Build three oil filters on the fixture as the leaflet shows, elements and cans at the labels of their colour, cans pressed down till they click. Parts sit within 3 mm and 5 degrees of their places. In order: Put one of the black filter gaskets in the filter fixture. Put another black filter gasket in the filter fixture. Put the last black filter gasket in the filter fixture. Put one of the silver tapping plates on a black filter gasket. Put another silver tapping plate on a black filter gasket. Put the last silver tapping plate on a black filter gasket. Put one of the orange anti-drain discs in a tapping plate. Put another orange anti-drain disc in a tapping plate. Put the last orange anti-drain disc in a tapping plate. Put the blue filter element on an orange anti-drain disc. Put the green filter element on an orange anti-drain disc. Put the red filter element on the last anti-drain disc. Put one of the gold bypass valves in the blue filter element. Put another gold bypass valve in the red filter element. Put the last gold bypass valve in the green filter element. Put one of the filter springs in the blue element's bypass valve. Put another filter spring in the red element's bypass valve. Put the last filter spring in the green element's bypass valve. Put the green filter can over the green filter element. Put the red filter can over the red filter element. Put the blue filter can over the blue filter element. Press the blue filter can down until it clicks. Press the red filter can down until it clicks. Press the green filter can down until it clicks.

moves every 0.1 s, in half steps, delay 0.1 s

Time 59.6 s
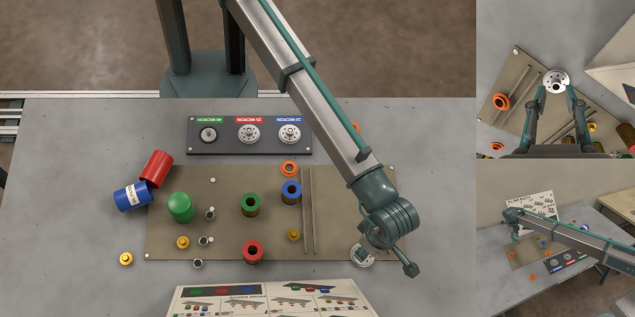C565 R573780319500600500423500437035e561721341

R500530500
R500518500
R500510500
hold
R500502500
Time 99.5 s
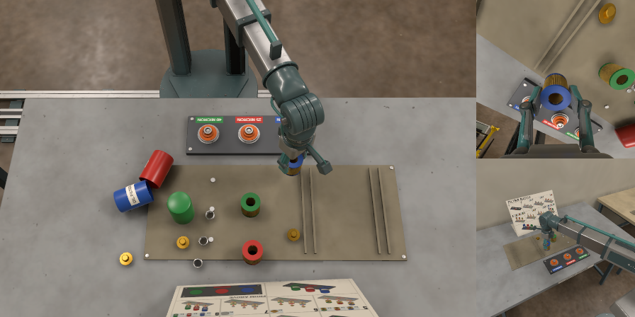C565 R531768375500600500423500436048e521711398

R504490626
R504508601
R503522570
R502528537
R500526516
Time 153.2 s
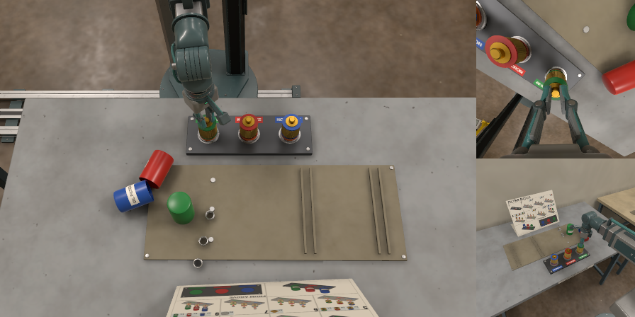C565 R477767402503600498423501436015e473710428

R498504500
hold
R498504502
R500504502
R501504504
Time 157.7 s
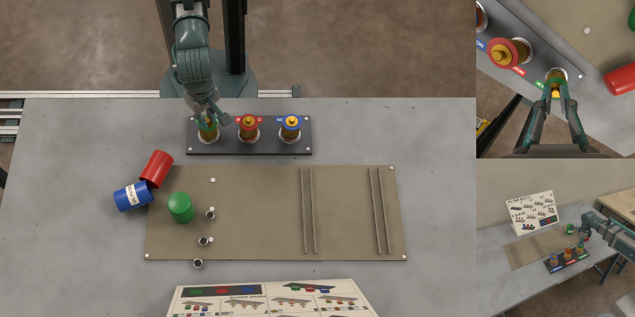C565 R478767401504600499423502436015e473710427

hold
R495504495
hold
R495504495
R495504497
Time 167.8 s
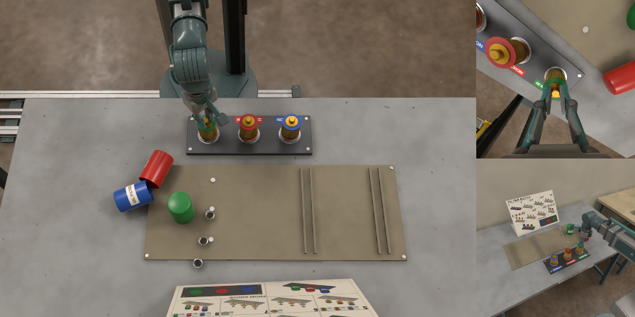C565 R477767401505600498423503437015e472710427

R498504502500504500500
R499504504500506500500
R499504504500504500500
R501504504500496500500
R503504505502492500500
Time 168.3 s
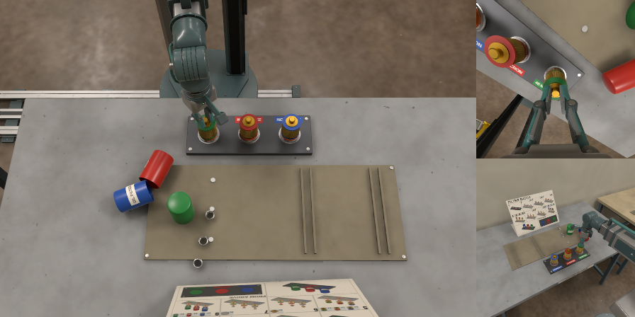C565 R476767402505600497422502437015e472710428

R503504505502496500500
R503504505502502500500
R503504503
hold
hold
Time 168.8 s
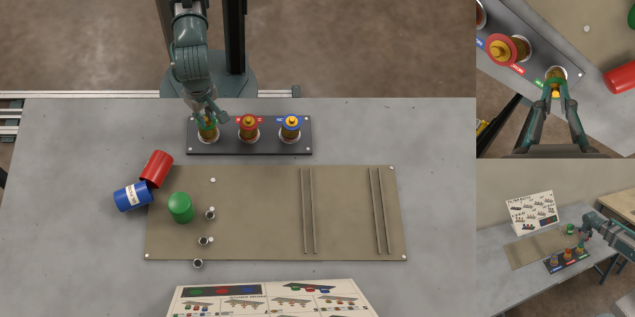C565 R477767402504600498423501436015e472710428

hold
R500498500500500500500
R500496500
R500492500
R500492500
R502494498
R503500497
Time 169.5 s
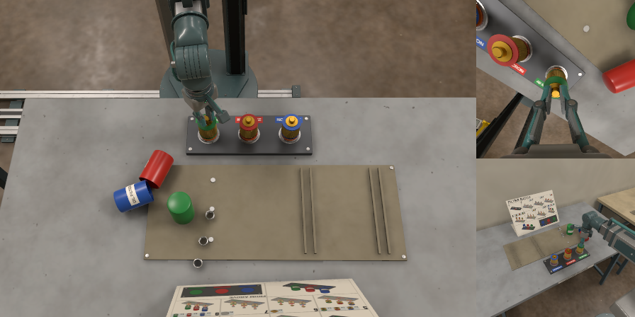C565 R477766402504600498423502437015e472709428

R501506496
R500510498
R500510500
R500510500
R500510500
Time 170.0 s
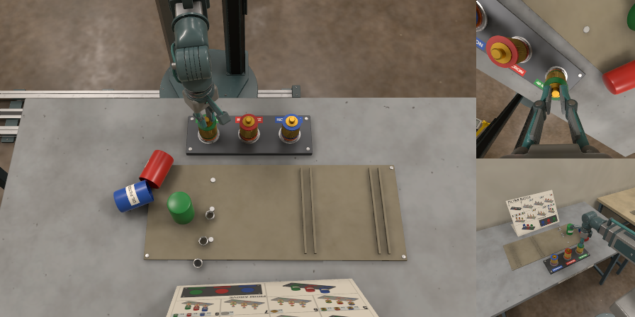C565 R477767402504600498423501437015e473710428

R500512500500500498500
R500500500500500500500
hold
hold
hold
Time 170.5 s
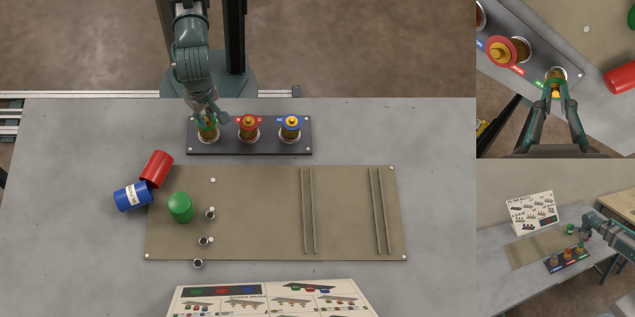C565 R477767402504600498423501437015e473710428

hold
hold
R500500500500500498512
hold
hold
hold
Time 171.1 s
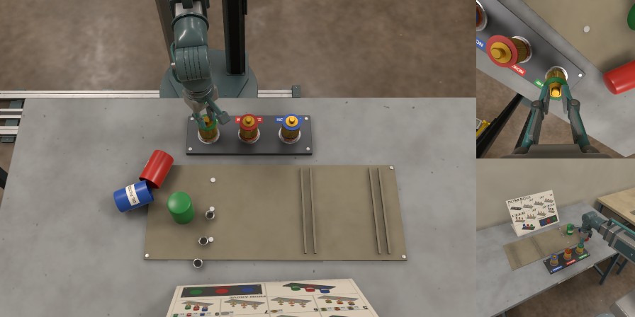C565 R477767402504600498423502437026e472710428

R500496500
R500480500
R501460494500500500510
R502436480
R501426457
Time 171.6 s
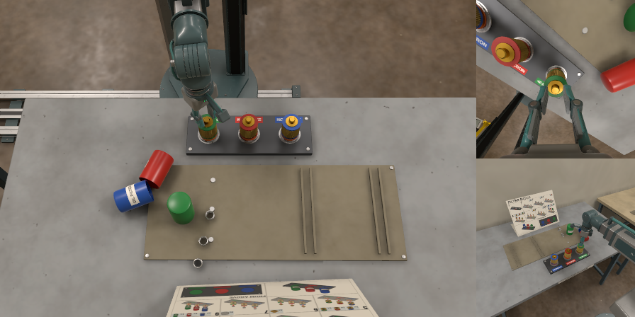C565 R477763401504600498423502437030e472707428

R503434423502500502500
R505452395
R508472375
R508486366502500502500
R508494366
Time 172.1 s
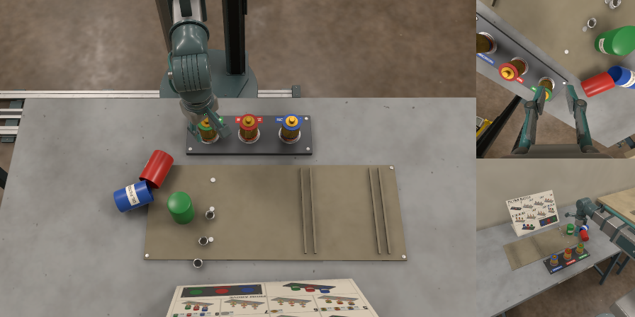C565 R478751383503600499423502437037e474697411

R508502366502500502500
R507510368
R506524374502500502500
R505548386
R504574409500500502500
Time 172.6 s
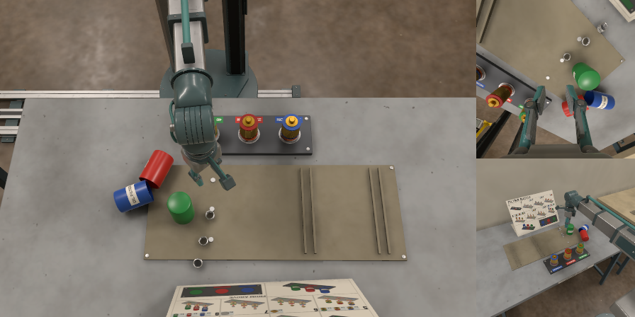C565 R480753355502600500423501437037e476697383

R503600443500500502500
R501606476
R501596494
R502574500
R500548500
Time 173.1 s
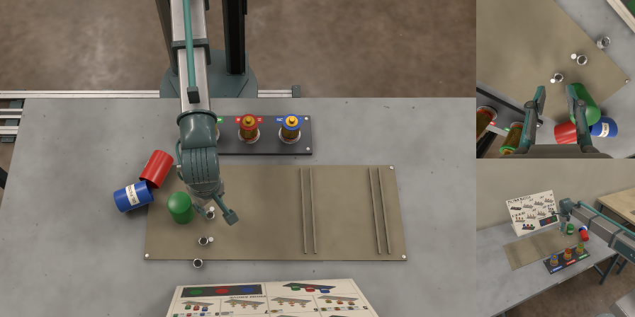C565 R480773346501600500423501437037e477714370

R500530500
R500516500
R500510500
hold
hold
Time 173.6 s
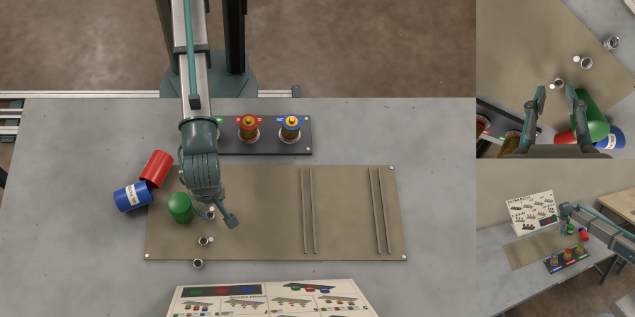C565 R480778346501600500423501437037e478720370

hold
R497506497503498503500
R495514495506498508500
R493524494510498510500
R495528497510498510500
R496526499
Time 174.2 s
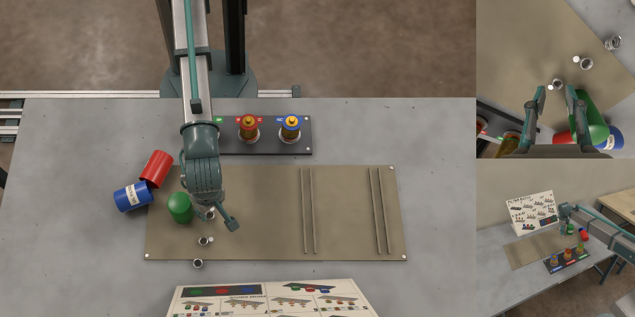C565 R480781345498600503423500436037e479722368

R498522502505500503500
R498516502
hold
R500504500
R500502500500500500480
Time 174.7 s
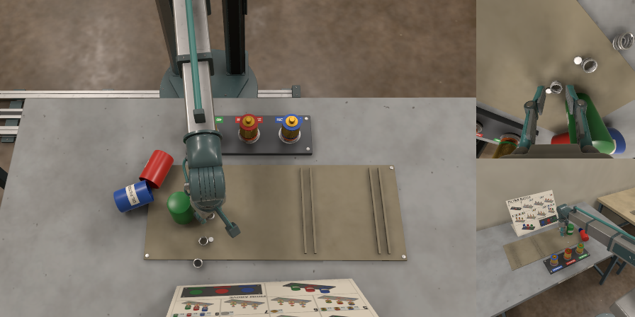C565 R479785345494600507423500436037e479726366

hold
hold
hold
hold
hold
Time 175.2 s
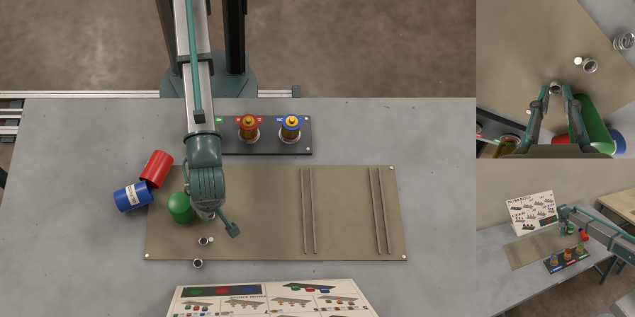C565 R479785345494600507423500436023e479726366

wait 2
R500484500500498500500
R503468503500496502500
R513444513499486506500
R528430529498474510500
R548426550499466514500
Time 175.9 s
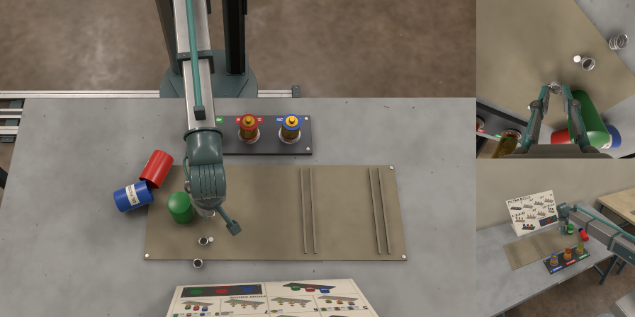C565 R479781346493600507425499434023e481722367

R565434568498460518500
R575448578500460518500
R580458584502458519500
R581464586504460519500
R583466586504458519500
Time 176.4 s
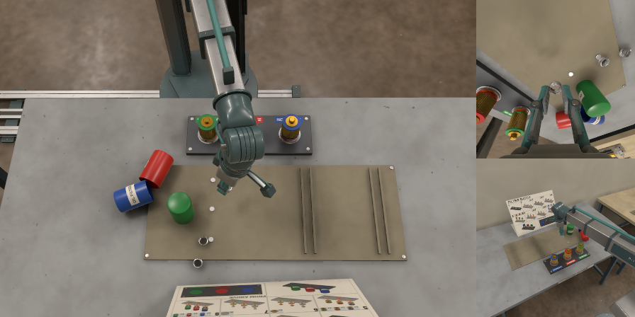C565 R492768359480598502447491416023e498711382

R585468587506460520500
R585470587506460520500
R583470586508460520500
R583468586510460521500
R583468586510460521500
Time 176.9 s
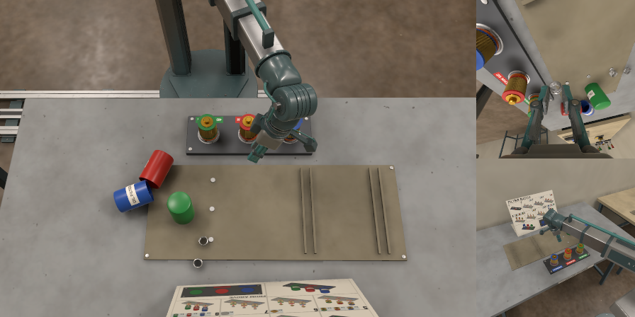C565 R510761377466594497476488404023e519707402

R585472587512462521500
R583480586512464521500
R580490584512466521500
R561510565512470519500
R543526545509476514500
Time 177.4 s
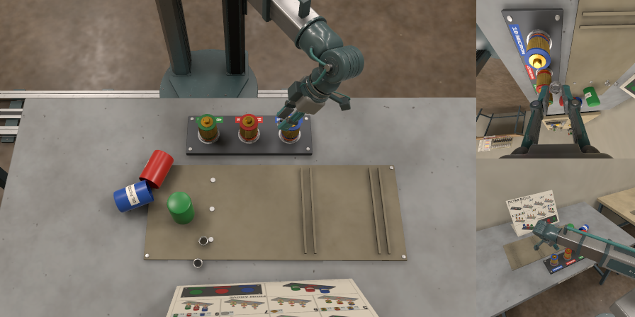C565 R528755396453588493505495400023e540706420

R522532521506486510500
R508528508503492505500
R502518502
R500510500
R500506500
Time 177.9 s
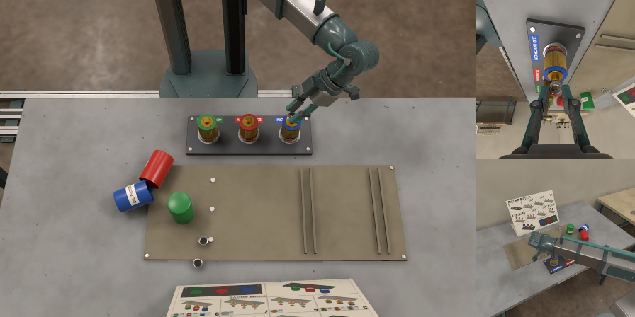C565 R533760401447584491517500401023e547712426

hold
hold
R500500500
R500494500501500496500
R500490500502500490500
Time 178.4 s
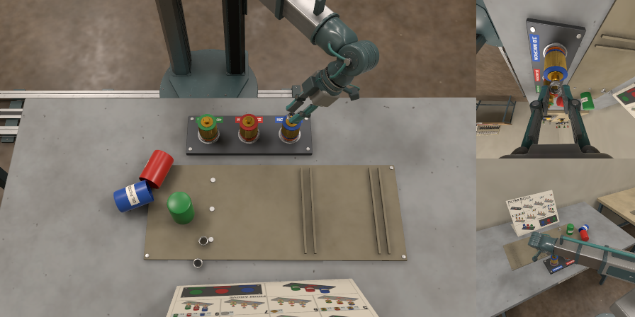C565 R533760401447584491517500401023e548712426

R496488499504500480500
R496490499505500470500
R494494499506500462500
R494498499507500459500
R494500499508500457500
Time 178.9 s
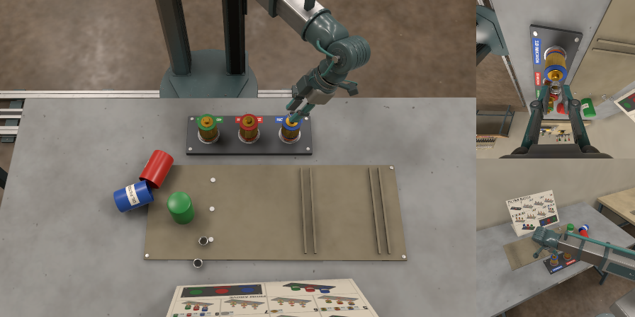C565 R533759401460592493517500401023e540707425

R494502499508500457500
R494504499508502457500
R496504499506500462500
R496504499505500470500
R498502500502500482500
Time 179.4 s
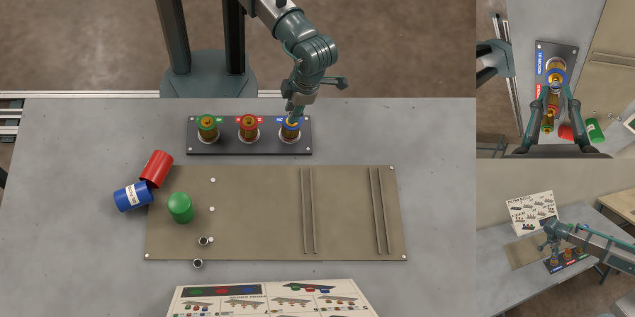C565 R532759401490600499517500401023e525704423

hold
hold
hold
R500500500500500502500
R500504500498500508500
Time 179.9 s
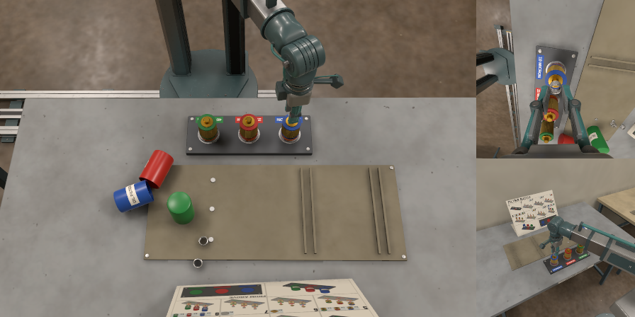C565 R531759401498600500517500401023e521704423

R502506500499500514500
R502510500
R502510500498500508500
R500512500
R500510500
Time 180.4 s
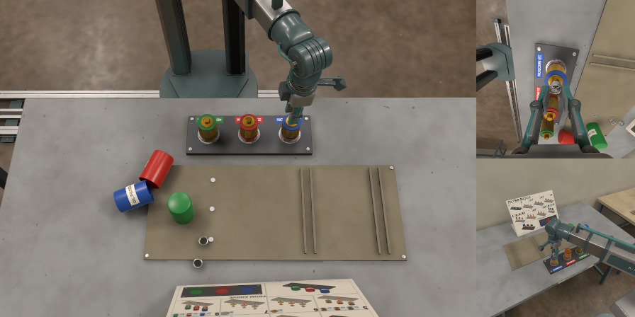C565 R532761401492600499517500401023e524705423

R500512500
R500512500
R500512500
R500510500
hold
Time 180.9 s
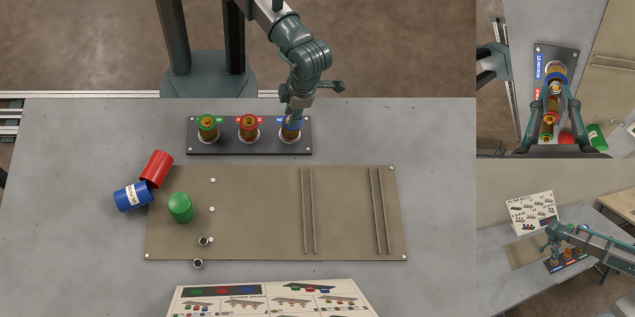C565 R532763401491600498517500401023e524707424

hold
hold
R500500500500500500512
hold
hold
hold
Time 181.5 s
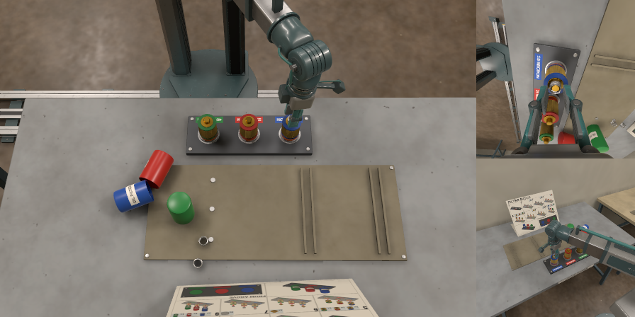C565 R532764401491600498517500401031e524707424

R500498500
R500484500500502500500
R497468495500504500500
R481452475500514498500
R460448450498524498503
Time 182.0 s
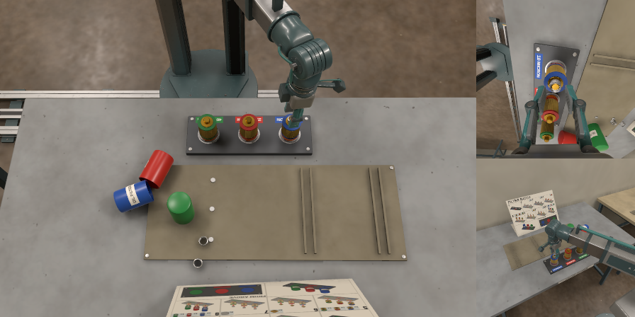C565 R532762401491600498516500401035e524706423

R438464420498534498503
R424486403498540498503
R417508393499542496500
R416518391497542495500
R416524391497540497500
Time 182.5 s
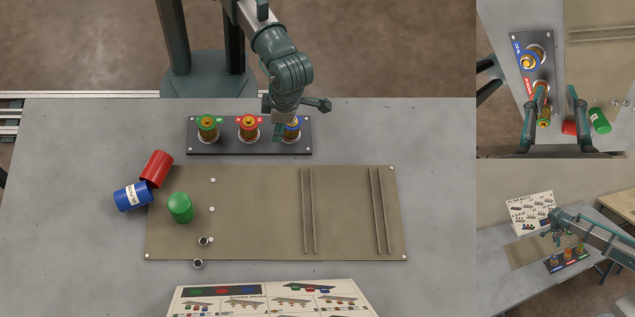C565 R519756385493600499493499400038e514700409

R418526391497540497500
R418526391498540498500
R416526391498542498500
R416526391498542498500
R416526391498542498500
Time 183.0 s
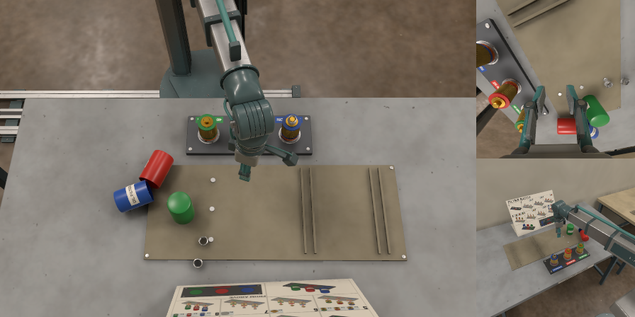C565 R502761362496600500463498407038e498705387

R416526391498540498500
R418528391498540498500
R419534394498540498500
R422542400498540498500
R436552420498536498500
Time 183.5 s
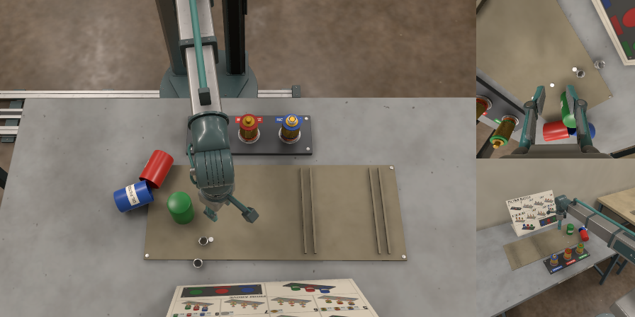C565 R484767339498600500437499422038e482710364

R456554443498530498500
R478548470
R490536488500510500500
R497522497500504500500
R500512500
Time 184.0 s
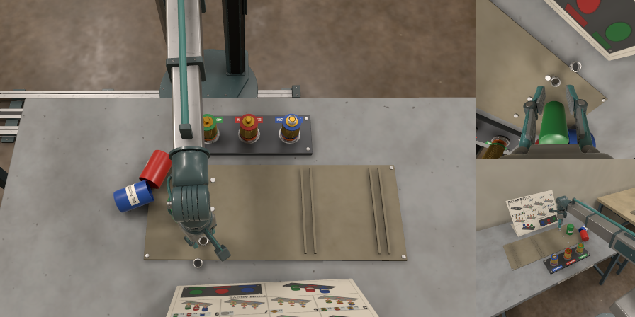C565 R475777328500600500423500436038e474719353

R500506500
hold
R500502500
hold
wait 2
R502512502
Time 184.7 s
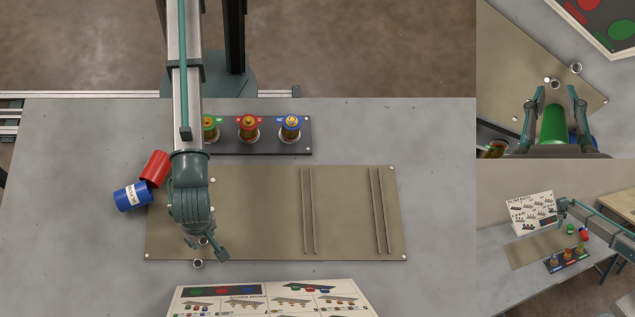C565 R475779327500600500423500436038e474720352

R502524502
R502534502
R500536500
R500530500
R500522500
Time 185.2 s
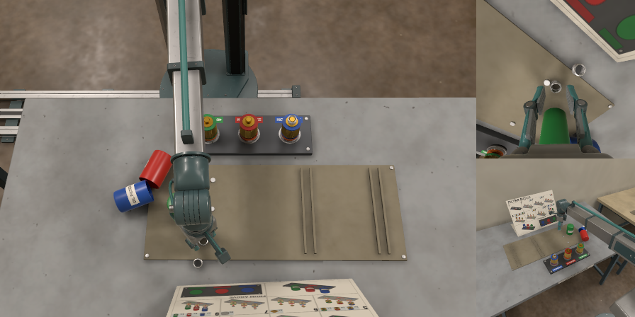C565 R475783328500600500423500436038e474724353

R500514500
R500510500
hold
hold
R500500500500500500479
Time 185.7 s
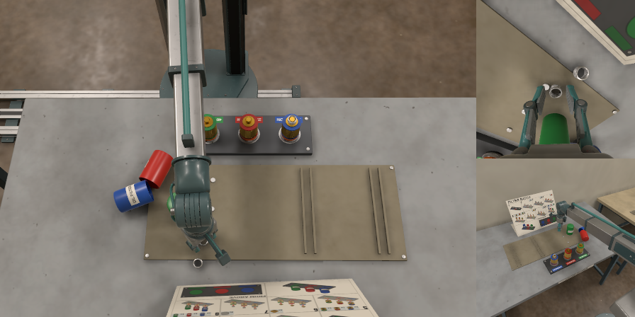C565 R475787328500600500423500436038e474727353

hold
hold
hold
hold
hold
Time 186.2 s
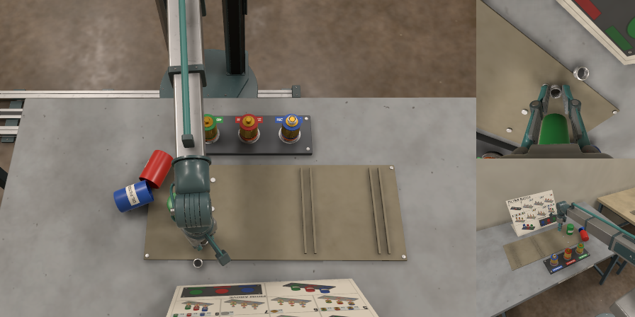C565 R475787328500600500423500436023e474727353

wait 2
R500484500
R501464504
R509438523
R520424548
R531422579
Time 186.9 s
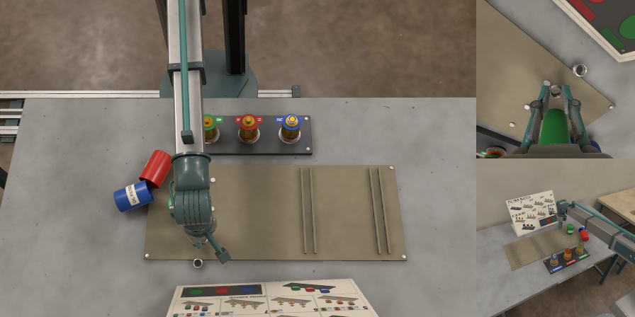C565 R476782329500600500423500436023e474723354

R539432601
R546444615
R548454622
R550460624
R549462626
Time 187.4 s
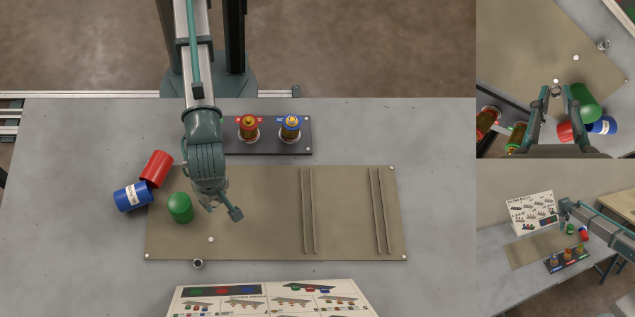C565 R484768349500600500423500436023e481711374

R549464626
R549464626
R550462624
R549464626
R549470626
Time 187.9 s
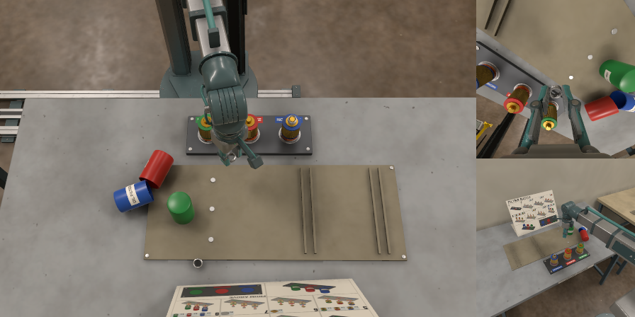C565 R494760375500600499423499436023e489704400

R548480622
R540500603
R530520576
R517530543
R508530518
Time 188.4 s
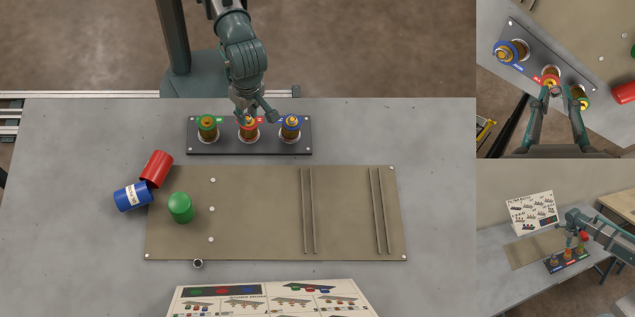C565 R504757399500600499423499436023e496702423

R503520505
R500512500
R500506500
R500504500
hold
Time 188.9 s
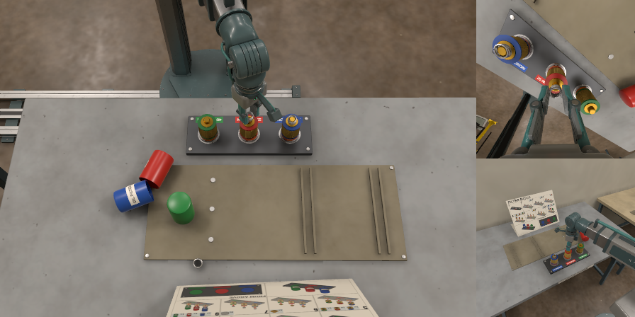C565 R505761401500600500423500436023e497705425

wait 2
R498502500
R498504500
R498508500
R498510500
R500512500
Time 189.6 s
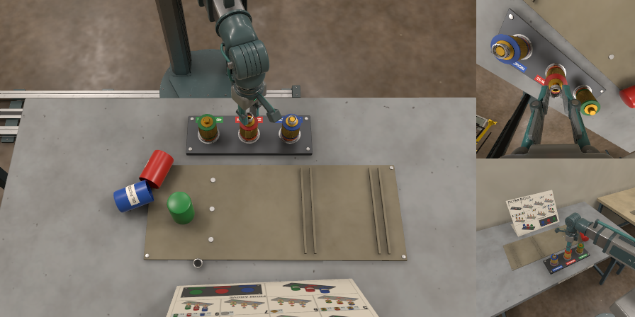C565 R505762401500600500423500436023e497706425

R500514500
R500514500
R500514500
R500510500
hold
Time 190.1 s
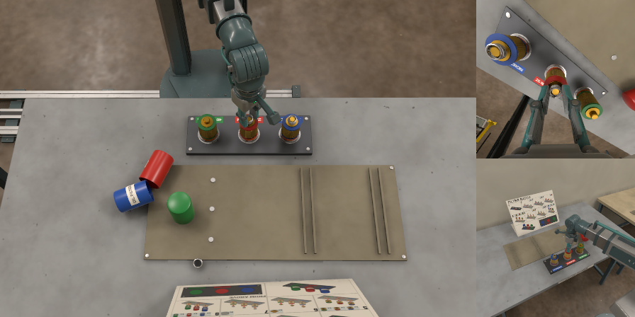C565 R504765401500600500423500436023e497708425

hold
hold
R500500500500500500512
hold
hold
hold
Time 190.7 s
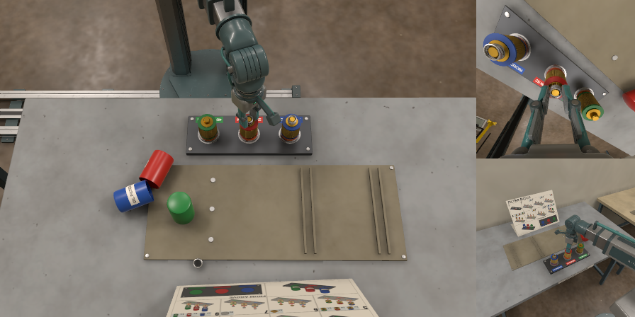C565 R504766401500600500423500436025e497709425

hold
hold
R500498500
R500484500
R499468496502500500500
R492452474504502501503
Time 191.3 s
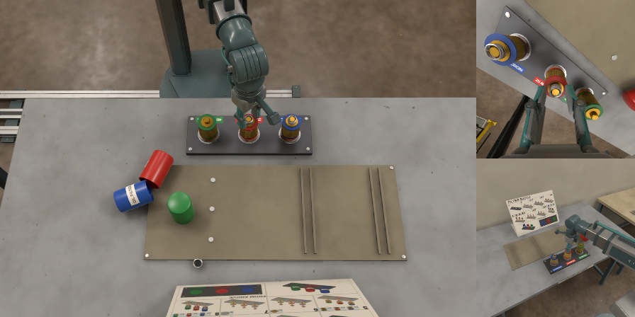C565 R504764401500600500423500436035e497708425

R482446445508504502503
R471462411512506503503
R465482390514506503500
R462504379514506503500
R461516374513506505500
